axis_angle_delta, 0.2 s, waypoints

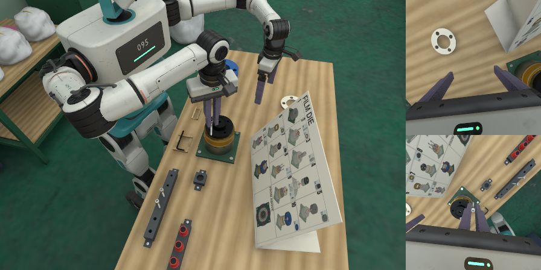R 448 -46 232, 0 0 -100, -59 -80 0, 12. L 480 281 128, 0 0 -100, 10 -100 0, 124. Base. Camera 734 -472 824, -37 49 -79, 82 58 -3

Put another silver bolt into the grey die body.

right position: 1.2 4.0 1.3; rotation: 0.07 0.01 1.00 7.5; gripper: 0.0
left position: 0.0 0.0 0.0; rotation: -0.97 0.26 -0.01 0.1
base: 0.0 0.0 0.0
